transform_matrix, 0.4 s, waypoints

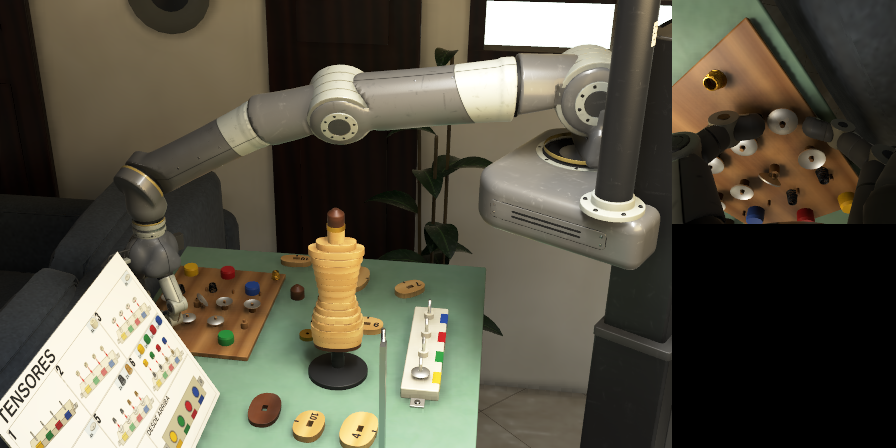R 705 368 21, -1 1 -100, 98 -17 -1, 36, tips 0 -31 158, 30 124 157, 0 28 160, -30 124 157. Base. Camera -520 1336 981, 56 -69 -45, -78 -63 -1
matrix: 0.173 0.985 -0.005 0.705 0.985 -0.173 0.006 0.368 0.005 -0.006 -1.000 0.021; gripper: 0.036; thumb: 0.000 -0.031 0.158; index: 0.030 0.124 0.157; middle: 0.000 0.028 0.160; ring: -0.030 0.124 0.157
base: 0.000 0.000 0.000

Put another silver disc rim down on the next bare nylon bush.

gripper: 0.022; thumb: 0.000 -0.024 0.158; middle: 0.000 0.020 0.160
